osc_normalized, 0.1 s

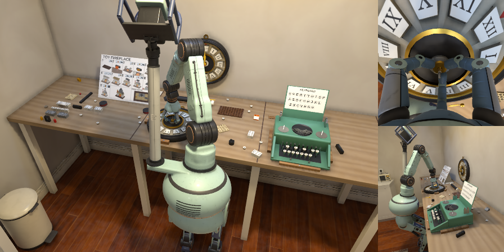R 286 253 815, 1 0 -100, 29 -96 0, 20, tips 0 -21 132, 15 7 131, -12 11 131. Base. Camera -1063 -244 1858, 77 23 -60, 27 -96 -2

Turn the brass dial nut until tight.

[0.000, -0.003, 0.000, 0.011, 0.002, -0.272, 0.95, 0.000, 0.000, 0.000, -0.007, 0.005, -0.002, 0.000, 0.000, 0.000, 0.000, 0.000, 0.000]
